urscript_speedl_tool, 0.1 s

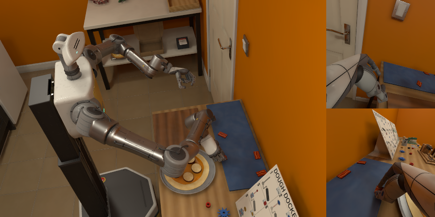R 149 1303 951, 50 86 5, 15 -3 -99, 3, tips 16 37 134, 17 66 135, 7 47 79, -11 44 70. L 6 1197 1380, 32 64 -69, -91 0 -42, 17, tips 16 -27 123, 18 -74 124, 7 -47 80, -11 -43 71. Base. Camera 1330, -8 70 71, 99 12 0

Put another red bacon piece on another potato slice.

speedl(in_tool([-0.019, -0.022, -0.014, 0.00, 0.00, 0.00]), a=5) # right
rq_move(248) # right
set_thumb([0.000, 0.000, 0.000]) # right
set_index([0.000, 0.000, 0.000]) # right
set_middle([0.000, 0.000, 0.000]) # right
set_ring([0.000, 0.000, 0.000]) # right
speedl(in_tool([0.000, 0.000, 0.000, 0.00, 0.00, 0.00]), a=5) # left
rq_move(213) # left
set_thumb([0.000, 0.000, 0.000]) # left
set_index([0.000, 0.000, 0.000]) # left
set_middle([0.000, 0.000, 0.000]) # left
set_ring([0.000, 0.000, 0.000]) # left
set_base([0.000, 0.000, 0.00])
